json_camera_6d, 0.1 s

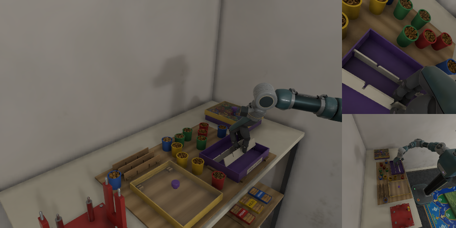R 265 132 910, 18 97 18, -66 -1 76, 0, tips 15 39 124, 24 53 125, 6 54 125, -10 42 57, -22 41 52. Base. Camera 1412, 2 -90 -43
{"arm": {"position": [0.265, 0.132, 0.910], "rotation": [-0.733, 0.255, -0.631, -0.655, -0.014, 0.755], "gripper": 0.000, "thumb": [0.015, 0.039, 0.124], "index": [0.024, 0.053, 0.125], "middle": [0.006, 0.054, 0.125], "ring": [-0.010, 0.042, 0.057], "little": [-0.022, 0.041, 0.052]}, "base": [0.000, 0.000, 0.000]}

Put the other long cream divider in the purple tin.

{"arm": {"position": [0.265, 0.133, 0.911], "rotation": [-0.733, 0.261, -0.628, -0.651, -0.004, 0.759], "gripper": 0.000, "thumb": [0.016, 0.047, 0.122], "index": [0.023, 0.049, 0.124], "middle": [0.006, 0.051, 0.124], "ring": [-0.011, 0.043, 0.057], "little": [-0.022, 0.041, 0.052]}, "base": [0.000, 0.000, 0.000]}
